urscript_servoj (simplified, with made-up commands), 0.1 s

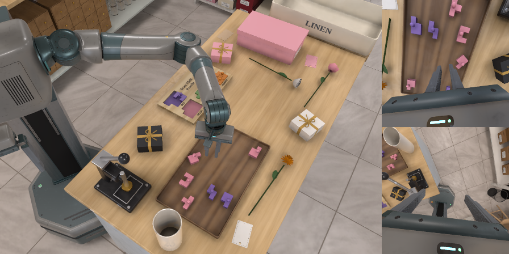R joints 119 15 -85 93 -61 100 -99, 520 1 402, 0 0 -100, 0 -100 0, 128. L joints 55 75 -51 93 82 -96 -22, 529 590 84, -1 -1 -100, -61 -80 1, 25. Torso joints 765. Base. Camera 1048 244 1142, -51 25 -82, 45 89 0
right: servoj([2.0756, 0.2688, -1.4852, 1.6214, -1.0683, 1.7501, -1.7218])
right: rq_move(0)
left: servoj([0.9628, 1.3048, -0.8913, 1.6278, 1.4331, -1.6672, -0.3861])
left: rq_move(206)
set_torso([0.765])
set_base([0.000, 0.000, 0.0000])

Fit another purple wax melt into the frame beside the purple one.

left: servoj([1.0744, 1.1190, -0.9104, 1.4138, 1.3203, -1.7357, -0.6656])
set_base([0.000, 0.000, -0.0002])
